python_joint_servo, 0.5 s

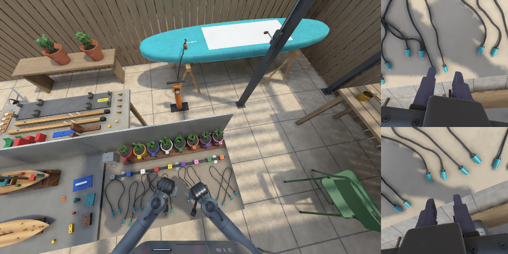R joints -23 9 -43 102 11 -87 39, 146 -37 169, -19 2 -98, -11 -99 0, 30. L joints -26 13 -32 110 12 -92 11, 171 123 189, -19 4 -98, -21 -98 0, 30. Torso joints 728. Base. Head 0 66. Camera 220 0 1058, 41 0 -91, 0 -100 0
right.servo_j([-0.398, 0.157, -0.747, 1.788, 0.190, -1.516, 0.677])
right.gripper.move(0.030)
left.servo_j([-0.461, 0.225, -0.567, 1.925, 0.206, -1.597, 0.190])
left.gripper.move(0.030)
torso.move(0.728)
base.move(0.000, 0.000, 0.000)
head.move(-0.001, 1.150)

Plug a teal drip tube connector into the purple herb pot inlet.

right.servo_j([-0.398, 0.159, -0.746, 1.794, 0.183, -1.520, 0.684])
left.servo_j([-0.462, 0.226, -0.567, 1.930, 0.205, -1.601, 0.192])
torso.move(0.695)
